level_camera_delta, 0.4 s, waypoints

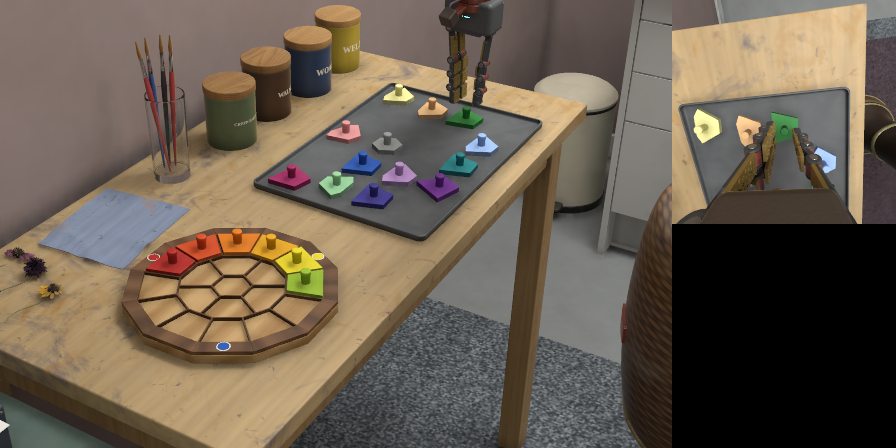R 233 808 1734, 0 100 1, 81 1 -59, 27. Base. Camera 1721, 0 53 85, 100 0 0

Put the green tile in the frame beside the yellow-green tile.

R500524498500498500500 B500500500
